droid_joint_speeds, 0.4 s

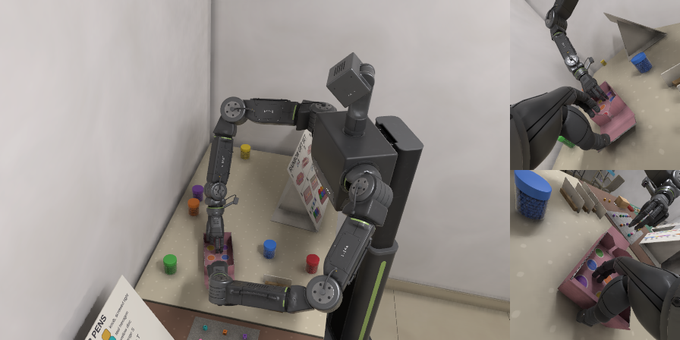R joints 90 28 -143 93 -40 10 112, 443 -108 17, -1 -9 -100, 13 99 -9, 59, tips 13 3 104, 20 77 105, 5 74 105, -8 34 56, -18 33 50. L joints 39 39 -53 77 113 -67 -86, 475 117 84, -5 -37 -93, 11 92 -37, 38, tips 13 -13 104, 20 -64 105, 5 -64 105, -8 -34 56, -18 -33 50. Torso joints 779. Base. Camera 697 1204 1335, -22 -78 -59, -97 23 6

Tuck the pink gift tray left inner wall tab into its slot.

[-0.01, 0.01, 0.01, 0.00, 0.00, 0.00, -0.01, 0.21, 0.000, 0.000, 0.000, 0.002, -0.003, 0.000, -0.001, 0.006, 0.000, 0.000, 0.000, 0.000, 0.000, 0.000, 0.000, -0.03, -0.06, 0.00, -0.12, -0.01, 0.00, -0.10, 0.68, 0.000, -0.010, -0.001, 0.000, 0.009, -0.001, 0.000, 0.009, -0.001, 0.000, 0.000, 0.000, 0.000, -0.001, -0.003, 0.000, 0.000, 0.000, 0.000]
